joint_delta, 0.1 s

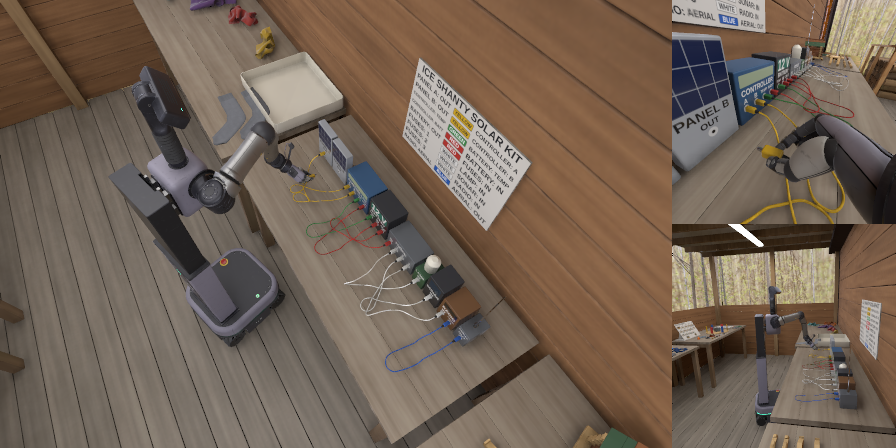R joints 108 -10 18 94 85 67 39, 522 -139 880, 67 -18 -72, -26 -97 0, 3, tips 13 29 104, 13 50 105, 6 38 52, -8 36 47. Torso joints 832. Base. Camera -228 -992 2340, 38 35 -86, 69 -72 1

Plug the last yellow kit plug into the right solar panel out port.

R493504495485498495490497t501511497i501490496r500500500 B500500500
